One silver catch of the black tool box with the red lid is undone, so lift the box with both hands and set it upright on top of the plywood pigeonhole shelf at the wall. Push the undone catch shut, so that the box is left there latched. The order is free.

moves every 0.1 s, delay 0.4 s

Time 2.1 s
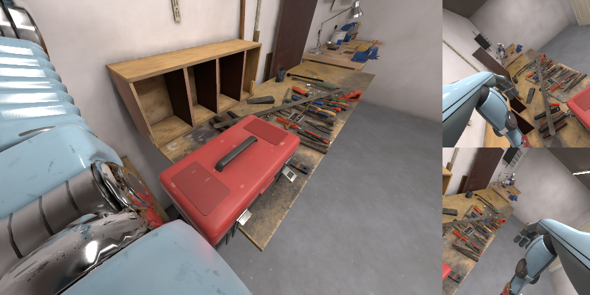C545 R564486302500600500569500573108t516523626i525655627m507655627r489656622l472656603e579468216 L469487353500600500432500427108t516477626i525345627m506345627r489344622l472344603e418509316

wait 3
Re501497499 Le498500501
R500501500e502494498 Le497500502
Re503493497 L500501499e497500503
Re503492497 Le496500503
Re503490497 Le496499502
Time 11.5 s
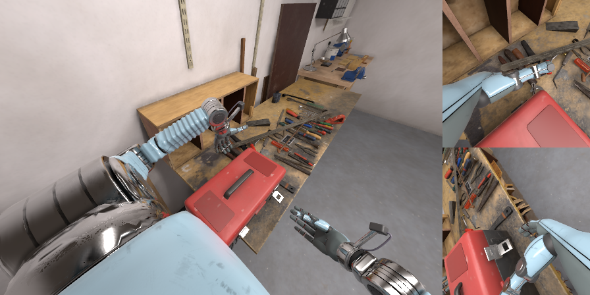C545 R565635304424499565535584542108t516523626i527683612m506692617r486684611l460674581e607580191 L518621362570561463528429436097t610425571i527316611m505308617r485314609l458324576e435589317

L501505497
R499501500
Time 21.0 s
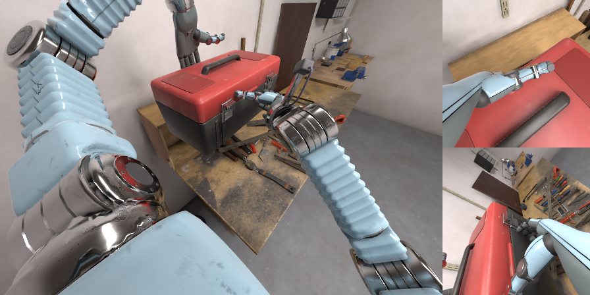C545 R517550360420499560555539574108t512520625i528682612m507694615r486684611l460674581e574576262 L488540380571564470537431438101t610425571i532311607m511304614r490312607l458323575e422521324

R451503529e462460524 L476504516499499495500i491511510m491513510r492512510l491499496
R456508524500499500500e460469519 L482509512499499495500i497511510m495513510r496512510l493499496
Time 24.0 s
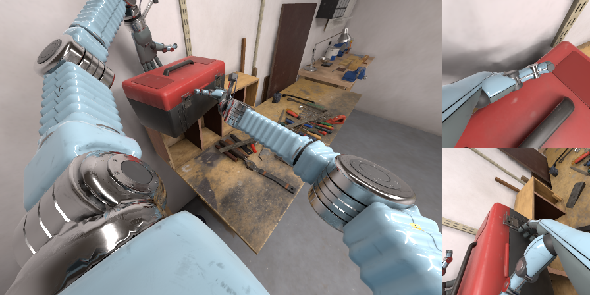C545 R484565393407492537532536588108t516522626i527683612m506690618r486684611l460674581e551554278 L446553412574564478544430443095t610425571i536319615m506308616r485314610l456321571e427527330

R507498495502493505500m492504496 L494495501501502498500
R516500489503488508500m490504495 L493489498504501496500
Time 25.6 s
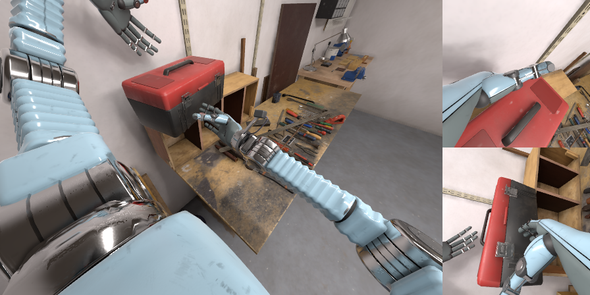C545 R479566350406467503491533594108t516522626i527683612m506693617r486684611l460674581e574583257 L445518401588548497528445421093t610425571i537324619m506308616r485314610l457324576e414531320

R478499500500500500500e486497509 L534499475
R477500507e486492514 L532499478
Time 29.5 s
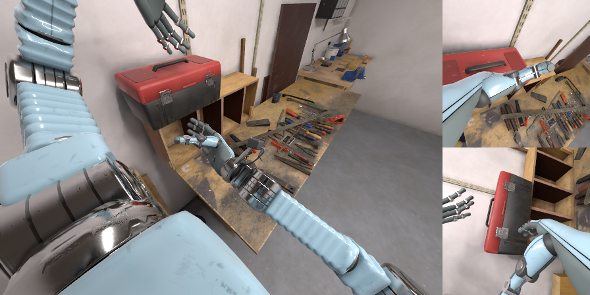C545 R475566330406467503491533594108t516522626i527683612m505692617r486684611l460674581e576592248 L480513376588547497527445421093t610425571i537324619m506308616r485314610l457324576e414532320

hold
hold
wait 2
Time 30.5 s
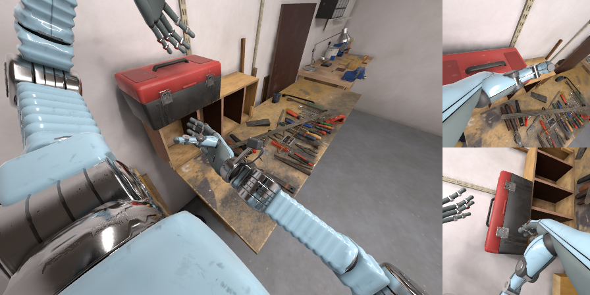C545 R474566330406466503491533594108t516522626i527683612m505692617r486684611l460674581e576592248 L480513376588547497527445421093t610425571i537324619m506308616r485314610l457324576e414532320

hold
hold
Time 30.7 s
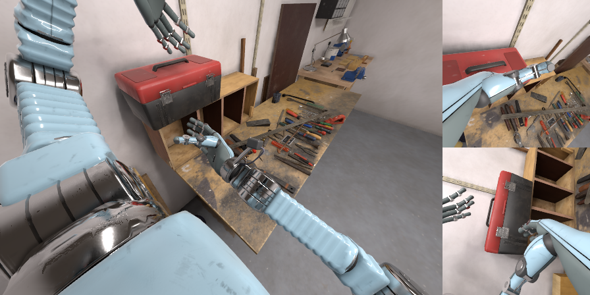C545 R474566330406467503491533594108t516522626i527683612m505692617r486684611l460674581e576592248 L480513376588547497527445421093t610425571i537324619m506308616r485314610l457324576e414532320

done
